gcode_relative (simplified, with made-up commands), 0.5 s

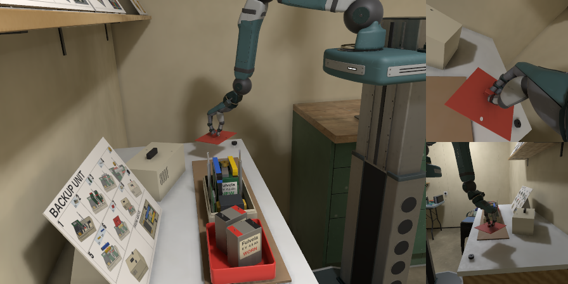R 474 -345 119, 10 7 -99, 63 -77 1, 8, tips 15 33 124, 21 55 126, 5 57 125. Camera 785 1007 587, -20 -92 -35, -97 23 -5

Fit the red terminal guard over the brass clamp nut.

G91 G1 X18.8 Y113.4 Z44.2 A0.0 B0.2 C12.0 S0.0
